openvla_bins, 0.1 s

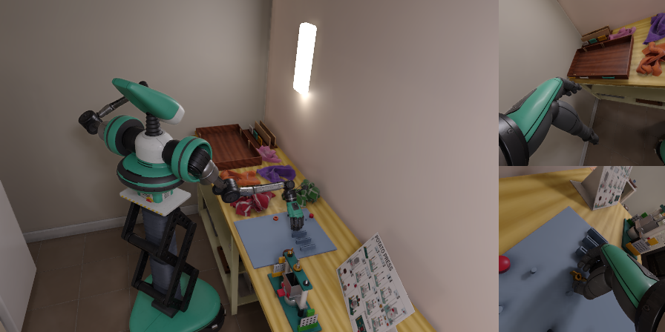R 250 316 1808, -4 85 52, 39 49 -78, 30, tips 15 25 124, 21 70 125, 4 69 125, -13 70 122, -27 71 110. L -500 -287 1971, -4 86 52, -50 43 -75, 96, tips 15 12 123, 21 -106 124, 4 -106 125, -13 -107 122, -28 -104 102. Base. Camera 2044, 4 -85 -52

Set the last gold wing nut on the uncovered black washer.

128 129 128 128 128 128 79 128 128 128 128 128 128 128 128 128 128 128 128 128 128 128 128 128 128 128 128 128 255 128 128 128 128 128 128 128 128 128 128 128 128 128 128 128 128 128 128
